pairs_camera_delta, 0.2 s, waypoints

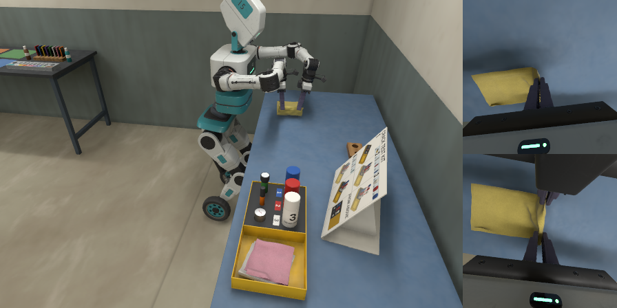R 298 -274 1828, 15 82 55, -12 57 -81, 11. L 392 -269 1818, -14 80 58, -12 57 -82, 4. Base. Camera 888, -1 -82 -57

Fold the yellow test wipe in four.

R: position x=+0 y=+0 z=+0 grip=-5 | L: position x=+0 y=+0 z=+0 grip=+1 | base forward=+0 left=+0 turn_left=+0.0
